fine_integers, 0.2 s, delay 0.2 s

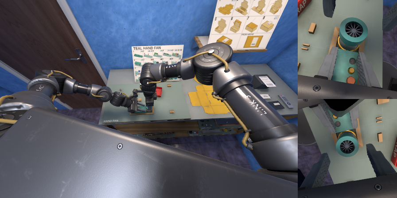R 429 102 114, 0 0 -100, 95 32 0, 66. L 416 143 58, 24 -70 -68, -95 -32 0, 34. Base. Head 15 59. Camera 112 17 723, 50 14 -86, 27 -96 0
42863,10197,11439,18281,25473,-18,6601,41569,14341,5775,20451,-14659,8995,3400,0,0,0,2704,10285

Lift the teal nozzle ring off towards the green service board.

42984,10292,10027,18278,25475,-25,5601,41340,14653,4195,20709,-14819,8599,3400,-1,0,3,2701,10285
